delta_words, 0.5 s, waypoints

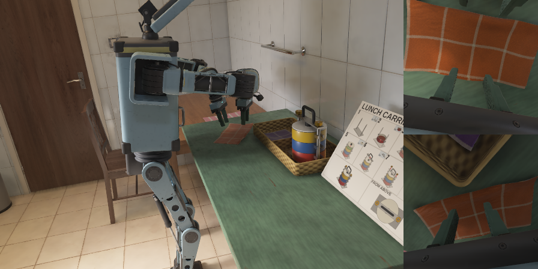R 161 549 1559, -6 100 4, -42 1 -91, 45. L 58 561 1601, 23 97 -8, -42 2 -91, 45. Base. Camera 1482, -4 36 93, 99 11 0

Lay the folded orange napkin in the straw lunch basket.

R left 2 down 15 away 3 tipnear 1 ccw 4 tipleft 1 L left 13 down 3 away 6 tipnear 1 ccw 3 tipleft 1
